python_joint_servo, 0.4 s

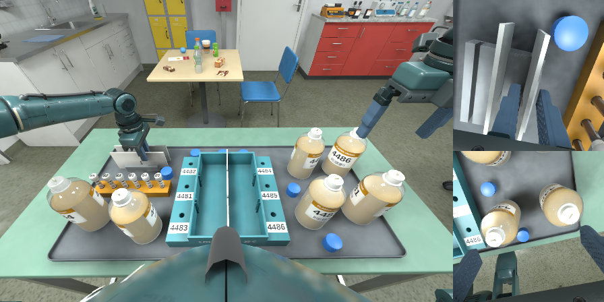R joints 103 69 -77 111 -76 112 -134, 382 -329 315, 0 0 -100, -1 -100 0, 110. L joints 93 42 -112 77 97 -71 -57, 543 286 80, 0 0 -100, -100 -1 0, 19. Torso joints 420. Base. Head 0 45. Camera 111 0 531, 71 0 -71, 0 -100 0
right.servo_j([1.792, 1.209, -1.337, 1.944, -1.325, 1.949, -2.344])
right.gripper.move(0.110)
left.servo_j([1.625, 0.737, -1.952, 1.337, 1.696, -1.246, -0.991])
left.gripper.move(0.019)
torso.move(0.420)
base.move(0.000, 0.000, 0.000)
head.move(-0.001, 0.785)

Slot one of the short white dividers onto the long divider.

left.servo_j([1.624, 0.737, -1.952, 1.336, 1.695, -1.245, -0.991])
left.gripper.move(0.000)
